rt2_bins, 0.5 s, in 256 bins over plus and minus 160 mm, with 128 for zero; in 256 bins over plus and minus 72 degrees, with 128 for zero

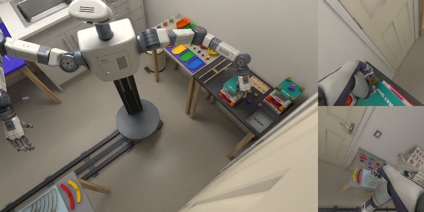R 390 -487 405, 0 0 -100, 100 0 0, 96, tips 15 -12 123, 21 106 124, 4 106 125, -13 107 122, -28 104 102. L 391 691 165, 0 0 -100, -100 6 0, 17, tips 15 -29 124, 24 -63 125, 6 -61 124, -10 -41 57, -21 -40 52. Base. Camera 891 60 1276, -46 9 -88, 30 95 -6

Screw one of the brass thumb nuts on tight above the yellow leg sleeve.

0 128 128 128 128 128 128 0 128 128 128 128 128 128 128 128 128 128 128 128 128 128 128 129 128 128 128 127 69 248 128 131 129 128 127 129 128 127 129 128 126 127 128 128 128 128 128 128
